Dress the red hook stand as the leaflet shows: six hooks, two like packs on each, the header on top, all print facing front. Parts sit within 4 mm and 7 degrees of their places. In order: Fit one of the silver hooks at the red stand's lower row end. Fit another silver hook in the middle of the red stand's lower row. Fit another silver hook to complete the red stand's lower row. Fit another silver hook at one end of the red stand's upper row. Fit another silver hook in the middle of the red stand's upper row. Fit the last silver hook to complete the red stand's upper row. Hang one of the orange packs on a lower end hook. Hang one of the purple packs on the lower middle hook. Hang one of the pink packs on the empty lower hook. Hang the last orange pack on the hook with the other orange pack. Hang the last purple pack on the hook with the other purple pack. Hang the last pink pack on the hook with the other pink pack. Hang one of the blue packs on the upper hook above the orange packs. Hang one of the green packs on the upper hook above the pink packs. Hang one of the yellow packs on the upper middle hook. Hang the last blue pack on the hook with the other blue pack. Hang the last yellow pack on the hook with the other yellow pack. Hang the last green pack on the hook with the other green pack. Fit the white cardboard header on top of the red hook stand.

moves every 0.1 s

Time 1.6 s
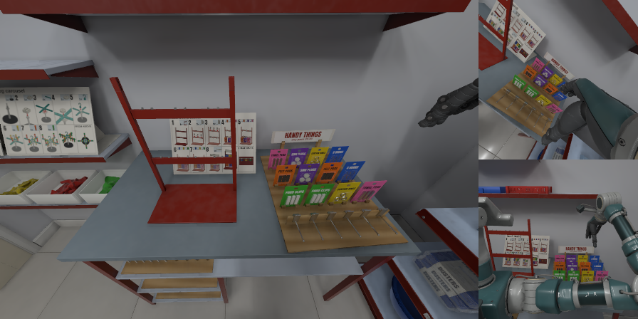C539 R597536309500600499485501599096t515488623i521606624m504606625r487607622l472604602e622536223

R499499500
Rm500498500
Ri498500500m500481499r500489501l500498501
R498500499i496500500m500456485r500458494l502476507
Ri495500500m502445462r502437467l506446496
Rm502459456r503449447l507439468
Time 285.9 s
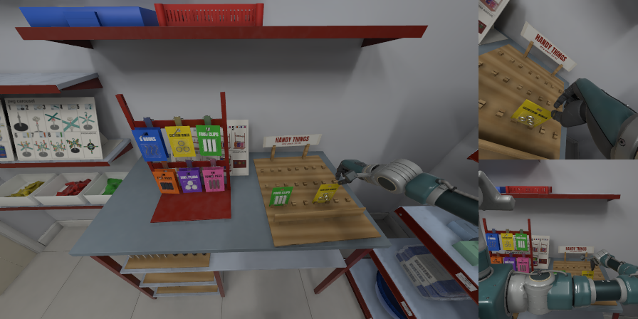C539 R602618363500597523499477597000t515537624i516557626m506544575r490540566l478539559e626560250

R498505499t500498500i499502500
R498510500499500501500
R498513500
R499511499i500501500
R498507498
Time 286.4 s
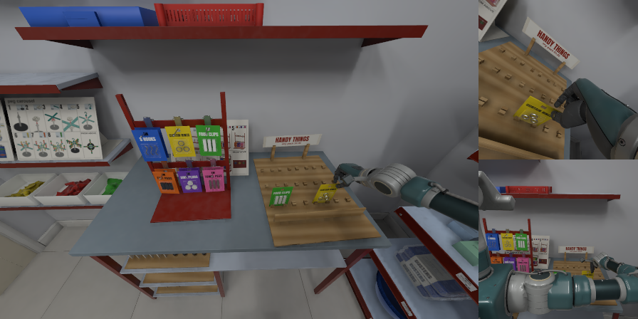C539 R602623363499598522499478598001t515535624i516558625m506544575r490540566l478539559e626560251

hold
hold
hold
Rt500505500i500495500
hold
Rt500505500i500495500
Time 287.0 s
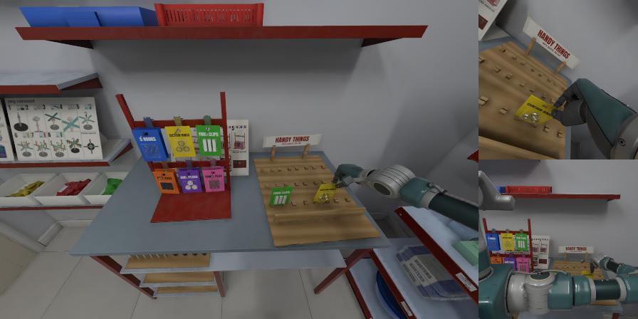C539 R602623363499598522499478598000t515539625i516555626m506544575r490540566l478539559e626560251

Rt500504500i500496500
R499497499t501505498i501495498m500500499r500500499l501500500
R499492499t501507497i501492497m501500497r500500497l501500497
R499487499
R499483499t501509498i502491498m500500497r500500497
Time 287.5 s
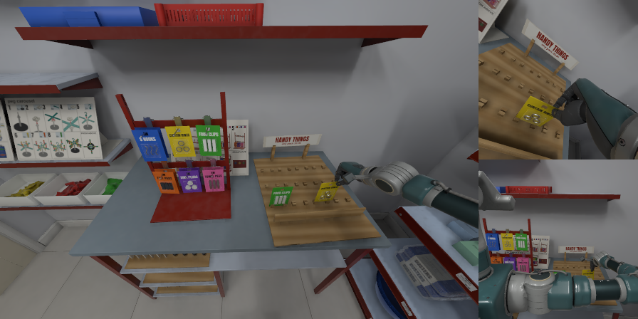C539 R602620363499598522499478598000t515540624i516553626m507544572r490540563l479539557e626560251

R499483498m500500497r500500497l501501498
R498484498m500500497l501501498
R499488499m500500497r500500497l500501498
R499494499
Ri500493497m500500497r500501498l500500498
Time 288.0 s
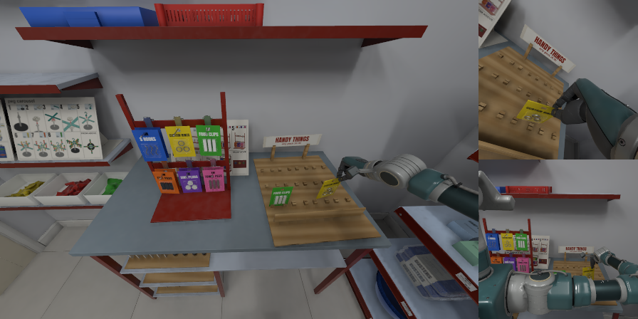C539 R602614363499598522499478598000t515540625i518552626m506544568r490540559l478541554e626560250

hold
hold
R493493497m500501498r500501499l500501499
R487486494
R476475491
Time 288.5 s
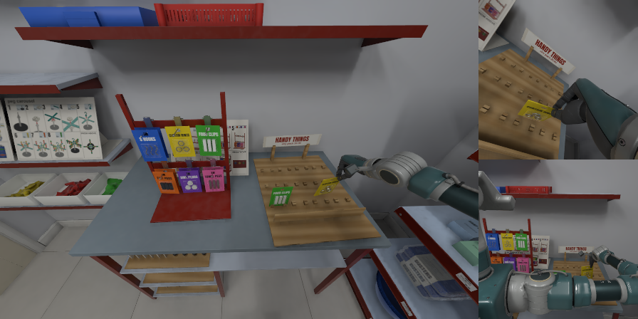C539 R599611362499598522499478598000t514539625i517551625m506545564r490542558l478541552e626560249

R468467487
R462462486
R461462486
R459463487499500501500
R457466488499501501500
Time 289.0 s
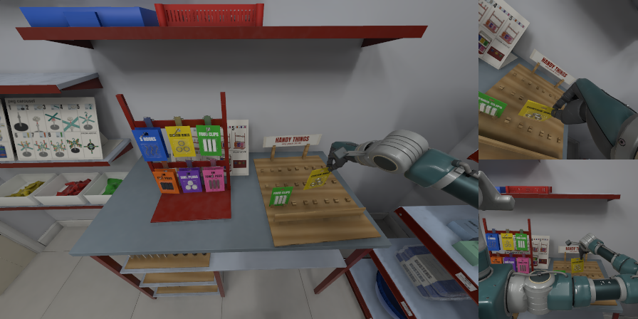C539 R579592356498598522500478598000t514539625i517551625m506545564r490542558l478541552e626559251

R454469490499501501500t503510496i501496498r500501499
R451473493498501501500
R448477495498502501500
R447481497499502501500
R446483498499502501500e481488544
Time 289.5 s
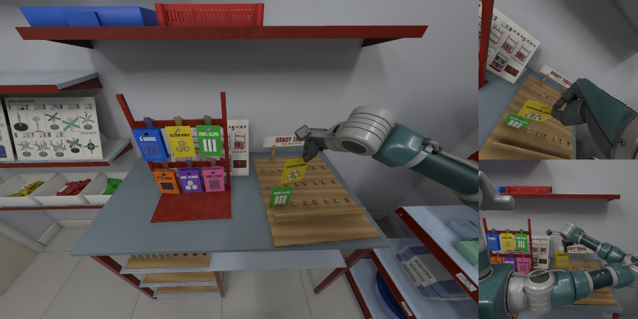C539 R554579353497598520504480598000t515539625i517551625m506545564r490542557l478541552e621557269

R445485497498502501500e477486546
R445486497498502501500e472485546
R445488497499502501500e469486544
R445488497499502501500
R444489496499502501500
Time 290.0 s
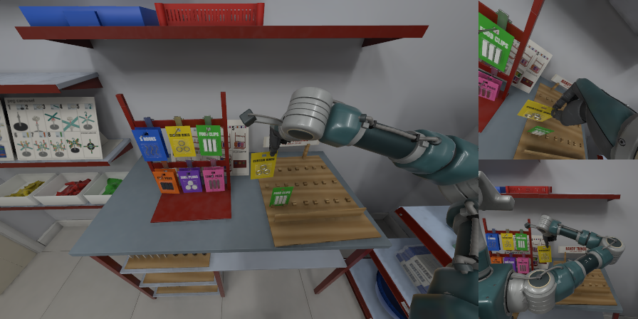C539 R525573352496598518508483598000t515539625i517551625m506545564r490542557l478541552e606549294

R444490496499502501500
R445490496499502501500
R445489496499502501500e454483529
R445489496499502501500
R445489496499502501500
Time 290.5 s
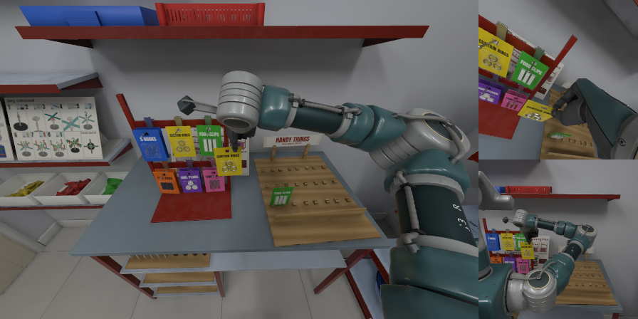C539 R497568350495599516512485598000t515539625i517551625m506545564r490542557l478541552e581541311

R445490496
R445490496500501501500e449486513
R445491497e450477506
R445491499e450477502
R447491502e450486501
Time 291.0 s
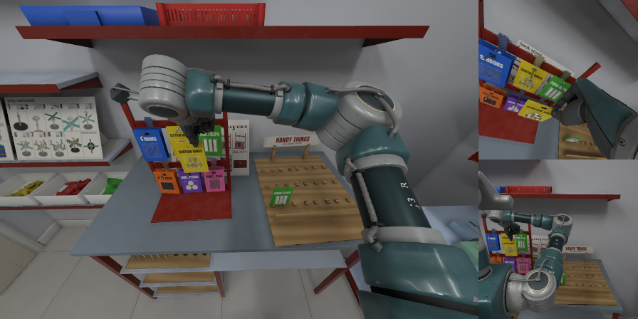C539 R469563350495599515514486598000t515539625i517551625m506545564r490542557l478541552e554532317

R456494510e458496501
R468497518e469501501
R484500520e483503501
R495501517e493503501
R500500509
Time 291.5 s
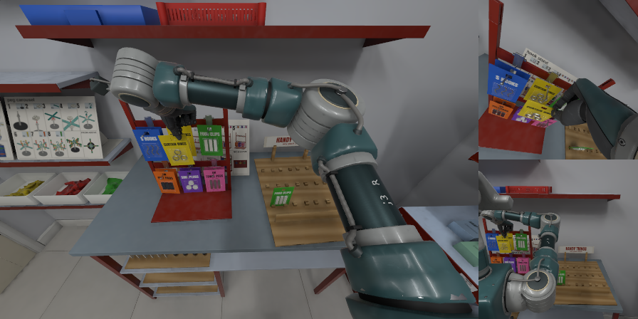C539 R458562358495599515514486598000t515539625i517551625m506545564r490542557l478541552e540531317

hold
hold
hold
hold
hold
hold
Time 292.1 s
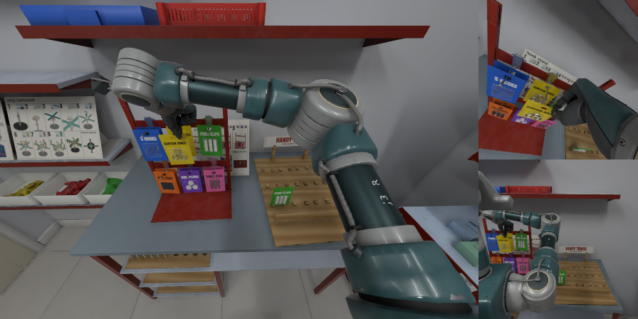C539 R458562358495599515513485598000t515539625i517551625m506545564r490542557l478541552e540531318

hold
hold
R499501498
hold
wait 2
R500500503497499501500
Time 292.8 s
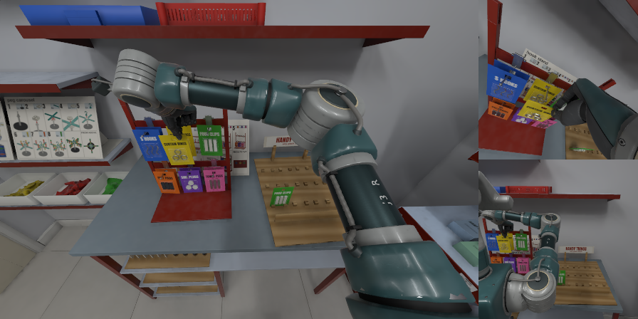C539 R458563358494599515513486598000t515539625i517551625m506545564r490542557l478541552e540531318

R500500507495498501500
R500500511495498501500
R498500514497498501500
R498501516
R498502518
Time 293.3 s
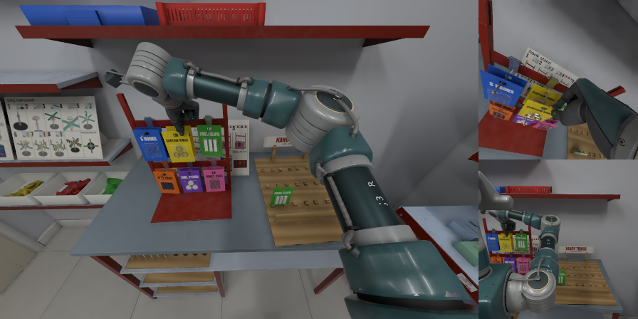C539 R458563366493599508511493599000t515539625i517551625m506545564r490542557l478541552e540533318

R498502516
R498502513
hold
R499500501
hold
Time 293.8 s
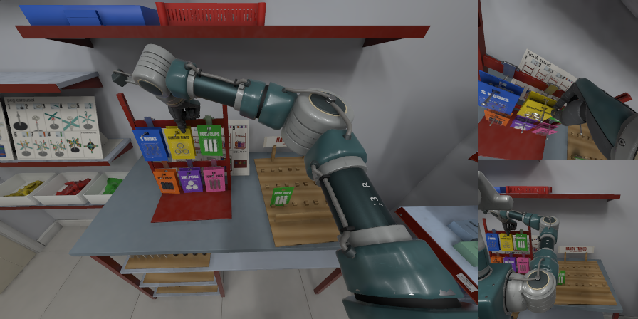C539 R457564371492599508510492599000t515539625i517551625m506545564r490542557l478541552e538535319

hold
hold
R499498499
R499497498
R499497497500500498500
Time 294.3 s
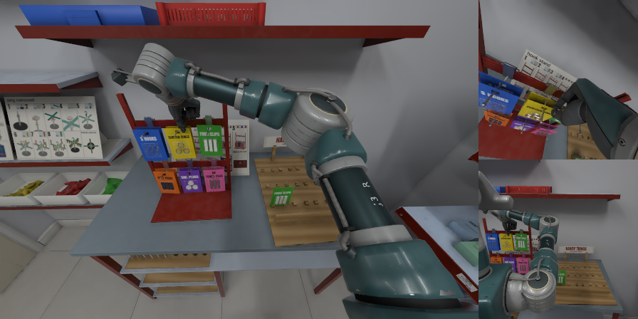C539 R457563371493599508511492599000t515539625i517551625m506545564r490542557l478541552e538534319

R499498497500499498500
R498499498500499498500
hold
hold
hold
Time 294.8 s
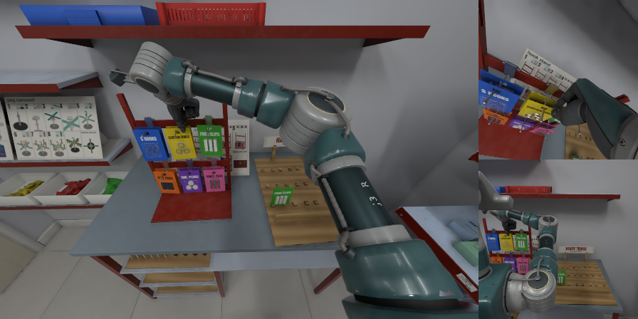C539 R457563370495600508510492599000t515539625i517551625m506545564r490542557l478541552e537534318

hold
Rt501506499i500498500
R499498498t500499500i500501500
Ri500501500
R499497498t500498500i500501500
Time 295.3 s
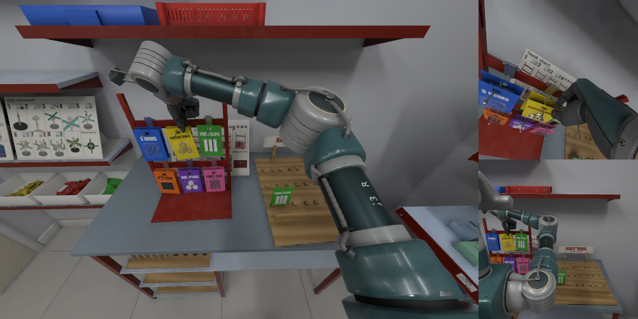C539 R457563370495600508510492599000t515537625i517553626m506545564r490542557l478541552e537534318

R500496499t500498500
R500493499t500497500i499502501
R499490499t500496500i499506501m500499504r500498502l500499502
R499488497t500498500i499504500m500499507r500499504l501497503
R499489489t500501499m500499507l501498504e501492497
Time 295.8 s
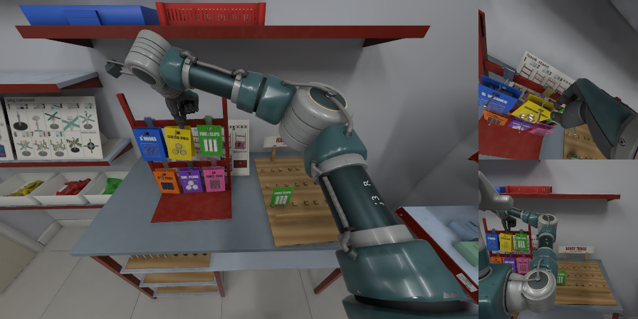C539 R457558370495600508510492599002t515534625i516557626m506544569r490541560l479539554e536532318

R502491480t500503499m500499504r500500502l501498503e506493498
R511495468m500500502r500500502l500500502e518494499
R522500460i500500499m500500502r500500502l500500502e530498500
R537507464m500500502e542503500
R547512472501499499500r500500502l500500502e550508499
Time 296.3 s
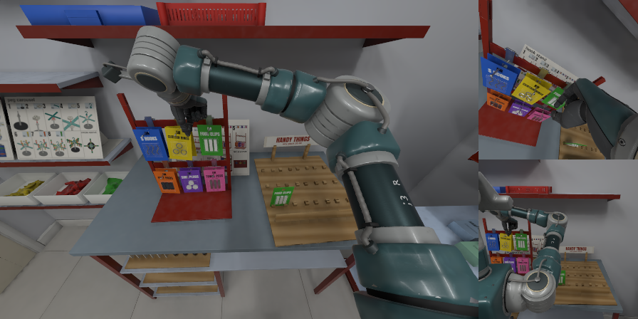C539 R469558354495599509509491599000t515536624i516557625m506543574r490541563l479539558e549529317

R552518482501499499500r500500502e554513497
R552523489501499499500l500500502e555516494
R551527495502498498500r500500502
R550528498503498498500r500499501
R549530500503498498500r500499501
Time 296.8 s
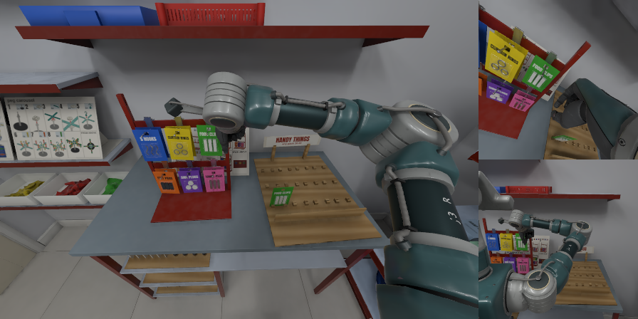C539 R496571351496599514506486599000t515536624i516557625m506543574r490541566l478539560e576538313

R549530502503498498500
R548531504503498498500e549522475
R548531504503498498500e548520470
R547531504503498498500
R547532504503498498500
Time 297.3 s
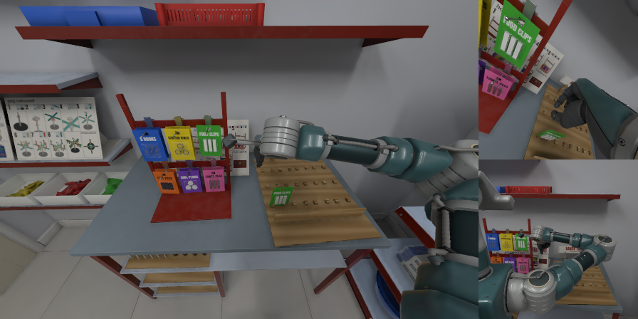C539 R521588354499598519502481598000t515536624i516557625m506543574r490540566l478539560e600550300

R547532504503498499500
R548532504503499499500
R547533505502499499500
R544535505
R539536504
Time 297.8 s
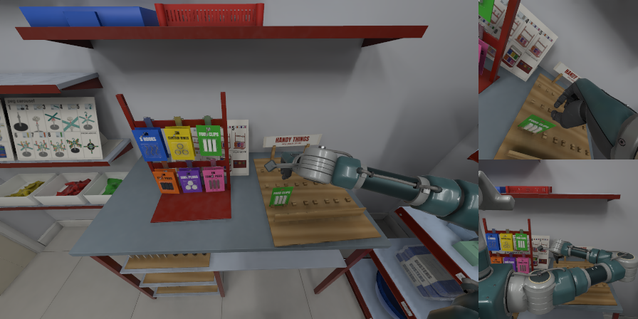C539 R545606357499598522499478598000t515536624i516557625m506543574r490540566l478539560e616560280

R532537503
R519531502
R507521500
R500511499
hold
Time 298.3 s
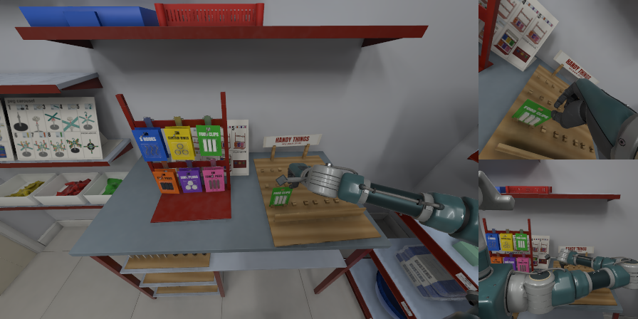C539 R552618358499597522499478597000t515536624i516557625m506543574r490540566l478539560e620563273

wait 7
R499499499
hold
R499499500
hold
R499499499
R499500499t500498500i500502500
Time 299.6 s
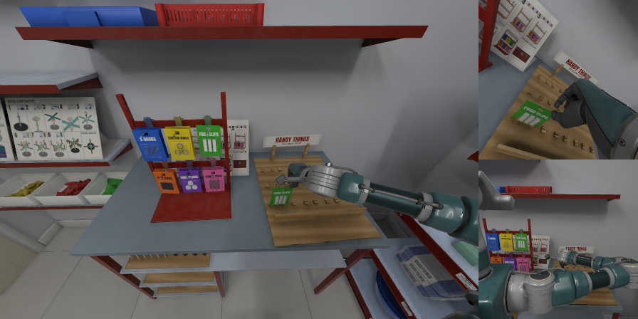C539 R552618358499598522499478597000t515536624i516557625m506543574r490540566l478539560e620563274

R500505500501500499500e501498500
R501511501501501499500
R500513500501501500500
R499513499
R499508499
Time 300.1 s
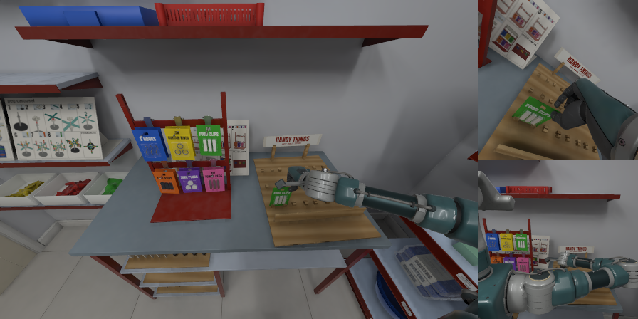C539 R553623359499597523500477597002t515534624i516559625m506543574r490540566l478539560e619563275

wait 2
R499499498
Rt500502500i500499500
Rt500504500i500497500
hold
Rt500504500i500497500
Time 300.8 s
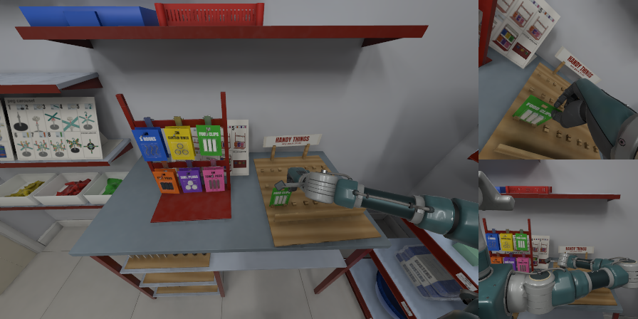C539 R553623359500597523500477597000t515537624i516557625m506543574r490540566l478539560e619564275

Rt500504500i500496500
hold
Rt500504500i500496500
Rt501502499i501497499l501500499
Rt501506497i501493497m500500497r500500497l501500498
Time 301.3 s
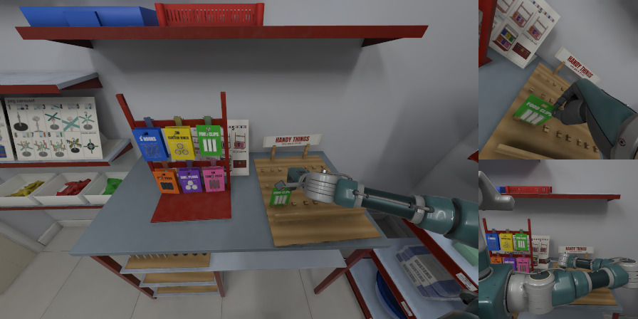C539 R553623359500597523500477597000t515540625i516554626m506543574r490540566l479539560e619564275

Rl501500497
R499499499t501508498i501493498m500500497r500500497
R499494499m500500497r500500497l501500497
R499489499m500500497r500500497
R499485499m500500497r500500497l500500498
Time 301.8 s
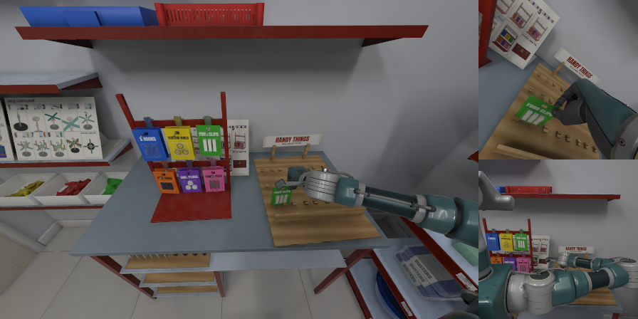C539 R553621359500597523500477597000t515541624i516554626m506543569r490540561l480539555e619563274

R499483499
R499483499m500500497r500501498l500501498
R499486498
R499491499
R499496499m500501498r499501499l500501499
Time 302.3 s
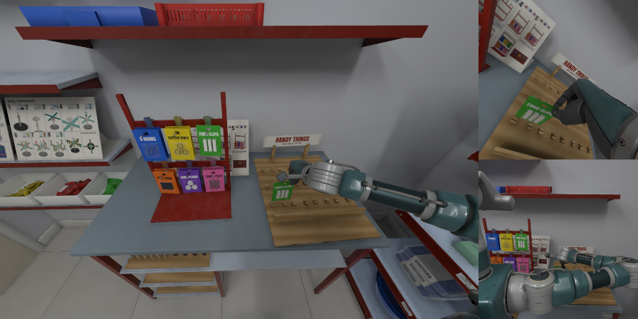C539 R553614359500597523500477597000t515541624i516553626m507543566r491541559l479540553e620562273

hold
hold
R492495498
R485489497
R473480495
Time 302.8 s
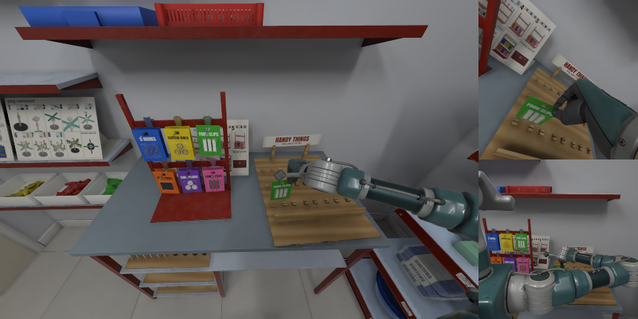C539 R550612359500597523500477597000t515541624i516553626m507545564r490541558l479541553e619562275

R464472493e488492524
R457468493499500500500e483489529
R456467493e479487532
R456467493499500501500e476488532
R457466492499500501500e473484531
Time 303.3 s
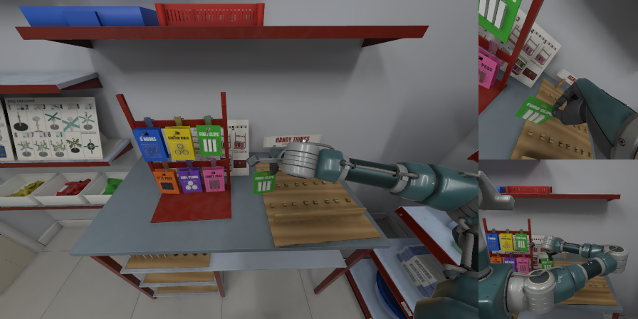C539 R530597356499597522500478597000t515541624i516553626m507545564r490541558l479541553e609556291

R457467492498500501500
R456467493498500501500
R456467493
R456467493499500501500e464478524
R456466494499501502500
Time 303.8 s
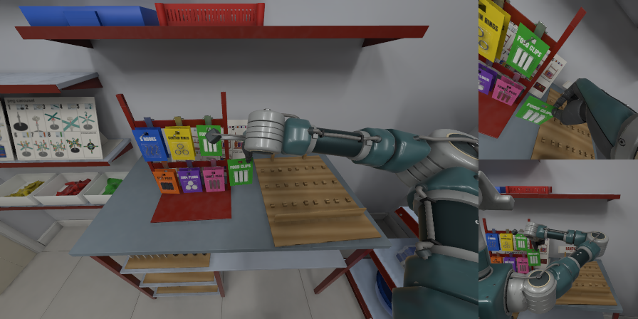C539 R508580352497598520501480598000t515541624i516553626m507545564r490541558l479541553e591546306

R456466494
R456467496499500501500
R458469500
R465475509
R475483517e476490506
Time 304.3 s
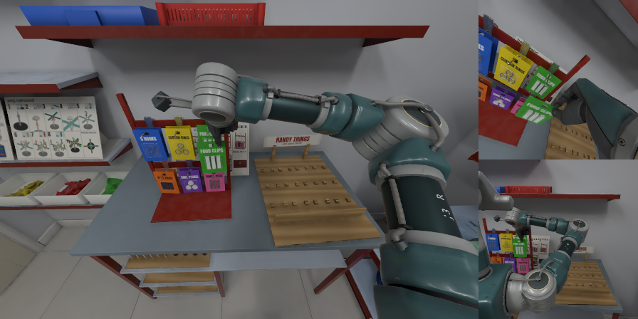C539 R487564353496598518502482598000t515541624i516553626m507545564r490541558l479541553e571536315

R487492519e487495503
R495498516
R499501508
R499500502
hold
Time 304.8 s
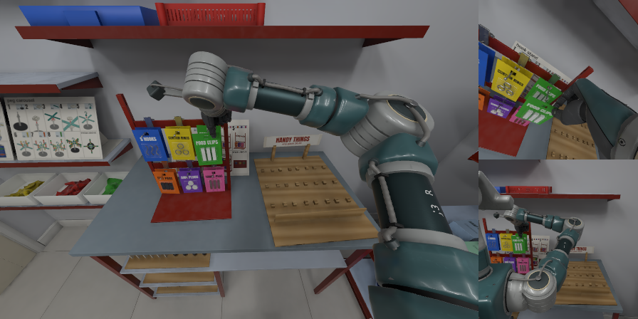C539 R483562359496598518502482598000t515541624i516553626m507545564r490541558l479541553e567535315

hold
hold
hold
hold
R500500503500500501500
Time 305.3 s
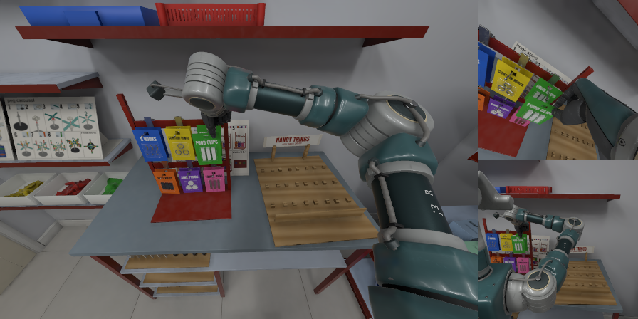C539 R483562360496598518502482598000t515541624i516553626m507545564r490541558l479541553e567535316

R500501508499500502500
R499501512
R498500514
R497500515
R498502517
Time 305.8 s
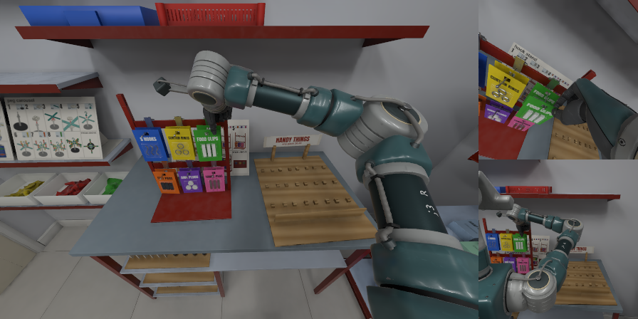C539 R483563366494598517502483599000t515541624i516553626m507545564r490541558l479541553e566537316

R498502515
R498502511
hold
hold
R499499498
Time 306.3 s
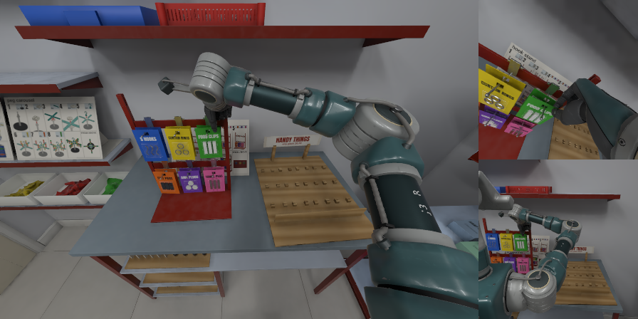C539 R482564371494598517502483599000t515541624i516553626m507545564r490541558l479541553e565538317

hold
hold
hold
R499498498
R499497498501501500500
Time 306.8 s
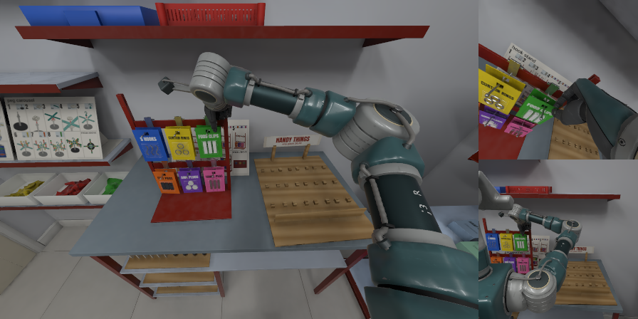C539 R483564371494598517502483598000t515541624i516553626m507545564r490541558l479541553e565538317

hold
R499499497502500500500
hold
hold
R499500498
hold
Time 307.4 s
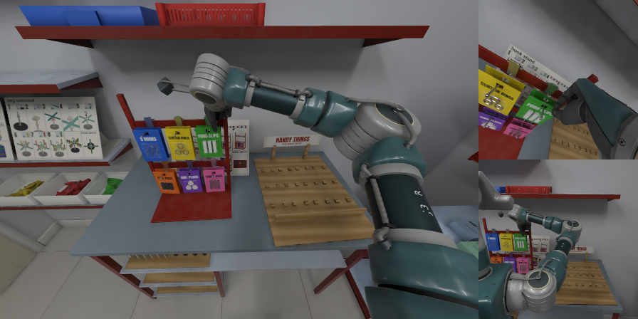C539 R483563371494598519503481598000t515541624i516553626m507545564r490541558l479541553e565538317

hold
hold
R499500499499500500500
R499501499498500499500
R498501499
hold
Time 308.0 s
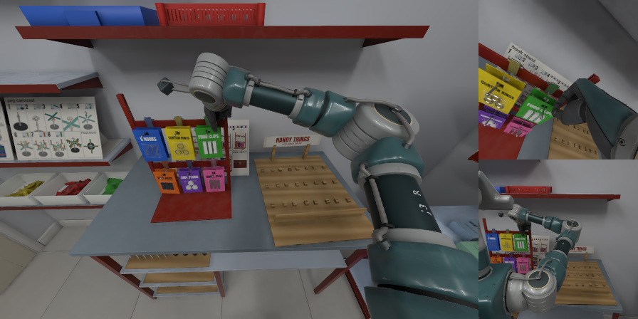C539 R482564371495598518502482598000t515541624i516553626m507545564r490541558l479541553e564538317

hold
hold
Rt500504499i500496499
Rt501500500i500499500
R499498499t500499500i500501500
